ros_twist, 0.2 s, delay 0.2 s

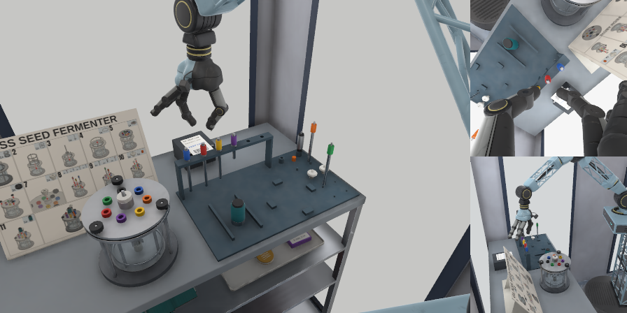R 784 258 262, 2 5 -100, 49 87 5, 30, tips 0 -28 176, 30 125 156, 0 25 178, -30 125 157. Camera 2 285 690, 81 -12 -58, -16 -99 -1

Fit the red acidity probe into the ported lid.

twist: {linear: {x: 0.001, y: 0.004, z: -0.058}, angular: {x: 0.00, y: 0.00, z: 0.00}}
gripper: {position: 0.030}
thumb: {thumb_x: 0.000, thumb_y: 0.000, thumb_z: 0.000}
index: {index_x: 0.000, index_y: 0.000, index_z: 0.000}
middle: {middle_x: 0.000, middle_y: 0.000, middle_z: 0.000}
ring: {ring_x: 0.000, ring_y: 0.000, ring_z: 0.000}
